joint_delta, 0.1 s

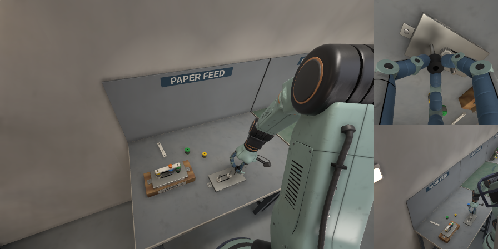R joints 29 22 124 16 35 -138, 338 -158 945, -2 15 -99, -8 99 15, 18, tips 0 -18 146, 15 8 145, -15 8 146. Torso joints 312. Base. Camera 49 187 1571, 71 -20 -67, -27 -96 0

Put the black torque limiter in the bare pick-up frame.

R499535503518462480485t500511494i486494493m513490492 B500500500
